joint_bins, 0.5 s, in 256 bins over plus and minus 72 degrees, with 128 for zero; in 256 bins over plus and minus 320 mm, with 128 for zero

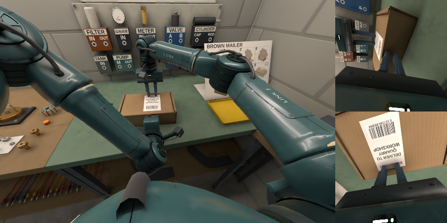R joints 95 6 -88 52 -88 96 53, 583 -45 88, 1 -1 -100, 13 99 -1, 24. L joints 115 -8 -130 124 -147 90 54, 433 -30 55, 93 -11 -35, -35 4 -94, 12. Torso joints 281. Base. Head -13 42. Camera 110 -18 395, 72 -16 -67, -22 -98 0

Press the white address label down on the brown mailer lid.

128 137 129 153 129 128 144 56 128 128 128 128 128 128 128 28 128 128 128 128 128 128
